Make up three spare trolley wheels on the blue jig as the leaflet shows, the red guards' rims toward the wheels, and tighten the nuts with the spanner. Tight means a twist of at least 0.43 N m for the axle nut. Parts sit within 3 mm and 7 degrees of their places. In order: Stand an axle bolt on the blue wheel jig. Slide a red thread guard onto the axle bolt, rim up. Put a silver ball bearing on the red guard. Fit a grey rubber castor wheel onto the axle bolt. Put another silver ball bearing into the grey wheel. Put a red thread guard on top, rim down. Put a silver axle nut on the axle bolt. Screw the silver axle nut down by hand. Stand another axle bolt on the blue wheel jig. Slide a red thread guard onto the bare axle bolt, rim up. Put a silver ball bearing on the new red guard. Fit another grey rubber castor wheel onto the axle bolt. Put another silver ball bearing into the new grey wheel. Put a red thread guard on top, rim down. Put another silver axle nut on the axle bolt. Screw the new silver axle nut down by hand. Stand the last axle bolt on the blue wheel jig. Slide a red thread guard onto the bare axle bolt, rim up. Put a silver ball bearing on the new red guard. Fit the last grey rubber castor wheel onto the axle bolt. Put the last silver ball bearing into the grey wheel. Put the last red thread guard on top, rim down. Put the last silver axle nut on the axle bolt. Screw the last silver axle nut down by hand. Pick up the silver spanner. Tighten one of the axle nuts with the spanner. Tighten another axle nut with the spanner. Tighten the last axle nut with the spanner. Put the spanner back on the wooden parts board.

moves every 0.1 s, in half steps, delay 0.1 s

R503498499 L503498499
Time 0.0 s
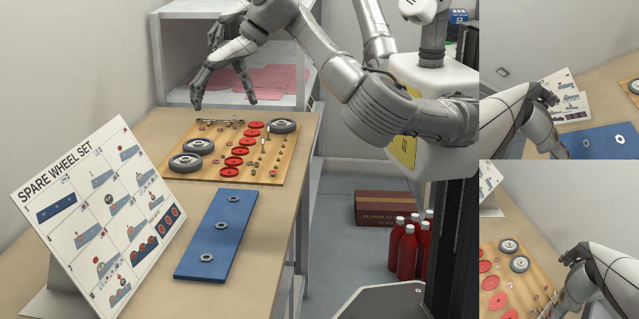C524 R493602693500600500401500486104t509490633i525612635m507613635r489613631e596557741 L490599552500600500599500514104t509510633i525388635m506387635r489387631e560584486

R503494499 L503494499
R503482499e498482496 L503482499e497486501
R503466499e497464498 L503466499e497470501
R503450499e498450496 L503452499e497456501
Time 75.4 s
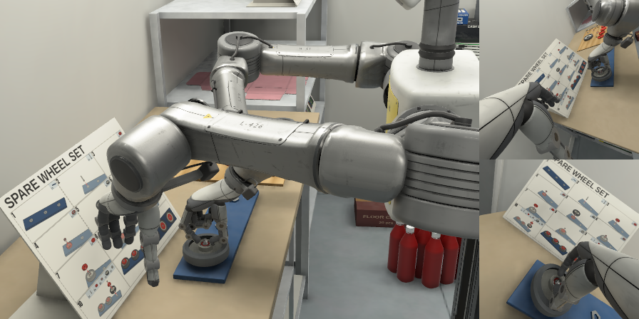C524 R478662509493600496402494521011t517532622i518571624m507547575r489544567e499583587 L460620432500600500555500417104t509510633i525388635m506387635r489387631e552561373

R508456540t498489500i498510500m499500504r500500503
R512456576t498489503i499510503r500500502
R514470603499502497500t498489505i500510506m500500501e523482599
R516486615499506497500t498491506i500507506
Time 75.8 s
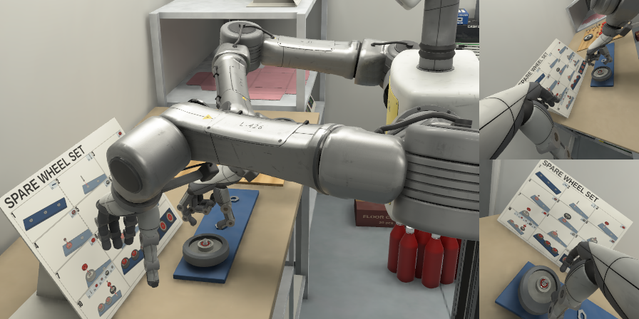C524 R479654519493600496402494521032t514518624i516584626m506547580r489544571e503576600 L460620431500600501555500417104t509510633i525388635m506387635r489387631e552561373

R517496621501510498500t499496503
R517498621501512498500
R518498619502512497500
R520500620502510497500
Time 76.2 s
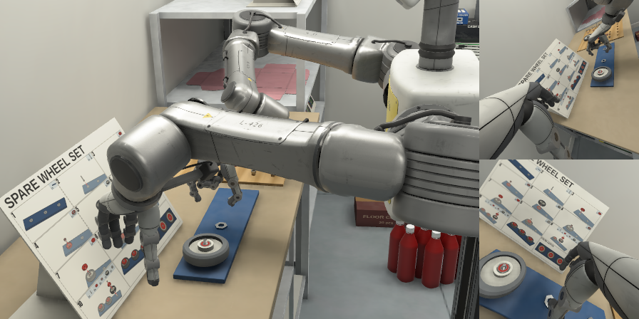C524 R483653543494600496404495528040t513512629i516590631m507547580r489544571e512574622 L460620432500600501555500417104t509510633i525388635m506387635r489387631e552561373

R519500622502510497500
R517500621501512498500
R516498618501512498500
R518498619501512498500
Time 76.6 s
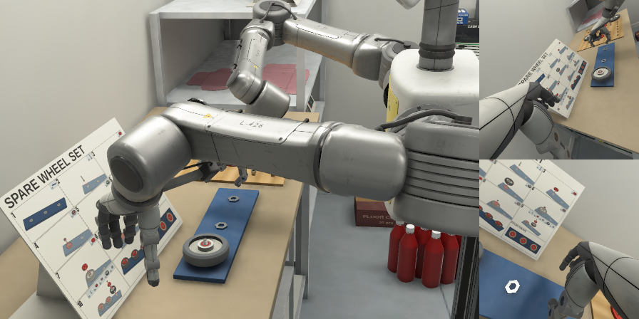C524 R486653567495600497406496535040t513512629i516589631m507547580r489544571e527572643 L460619432500600501555500417104t509510633i525388635m506387635r489387631e552561373

R518500619502510497500
R517500621502510497500
R517498621501512498500e605484562
R517498621501512498500
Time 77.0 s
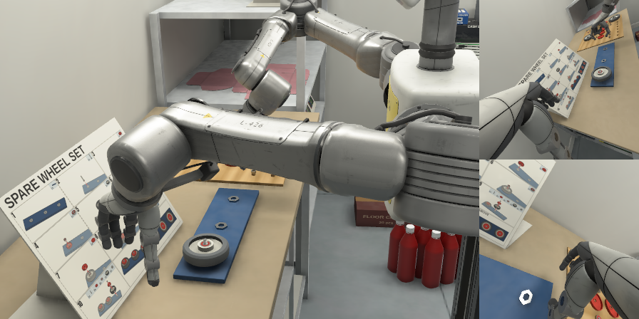C524 R490653591497600498409498542040t513512629i516589631m507547580r489544571e549570658 L460620432500600501555500417104t509510633i525388635m506387635r489387631e552561373

R518498619503512499500
R518498619501512498500
R518498619501510498500
R517498621501510498500
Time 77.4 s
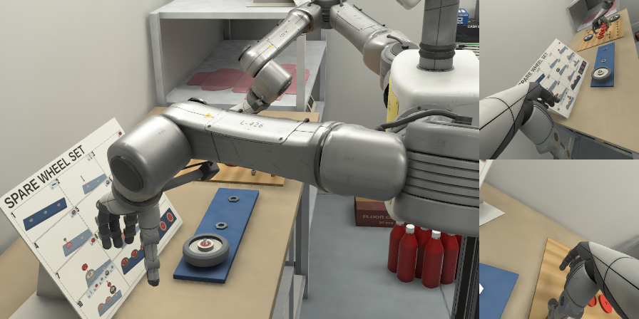C524 R493653616498600499413499549040t513512629i516589631m507547580r489544571e571568667 L460619432500600501555500417104t509510633i525388635m506387635r489387631e552561373

R518498619501510498500
R518500619501512498500
R518500619501512498500
R518500619500512500500
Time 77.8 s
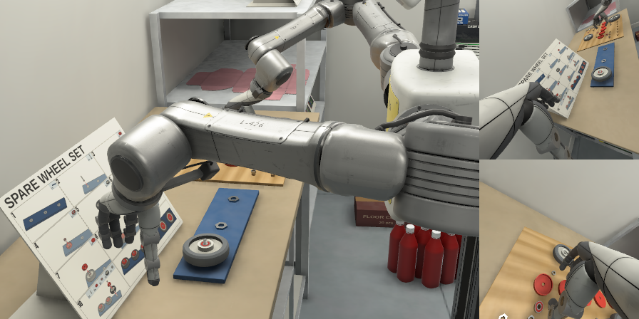C524 R497653640499600499417500555040t513512629i516589631m507547580r489544571e589568669 L460619432500600500555500417104t509510633i525388635m506387635r489387631e552562373

R516504618502510501500
R517512614
R516524599500504500500
R513532581500502500500e507502500
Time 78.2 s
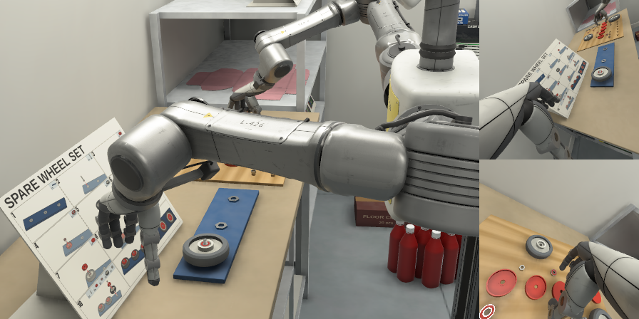C524 R500655664500600500420500560040t513512629i516589631m507547580r489544571e598568669 L460619432500600500555500417104t509510633i525388635m506387635r489387631e551562373

R508532547
R502524520
R502516504
R503506499
